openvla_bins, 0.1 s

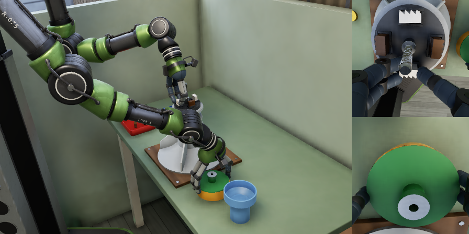R 119 204 1113, 8 88 47, -89 28 -37, 100, tips 0 -57 145, 12 60 147, -12 60 147. L 10 -59 1184, 10 86 51, 43 42 -80, 14, tips 0 16 145, 12 -14 147, -12 -17 147. Base. Camera 759, -8 -88 -47

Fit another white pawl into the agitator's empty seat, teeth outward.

128 128 128 128 128 128 171 128 128 128 128 128 128 128 128 128 128 128 128 128 128 128 0 128 128 128 128 128 128 128 128 128 128 128 128
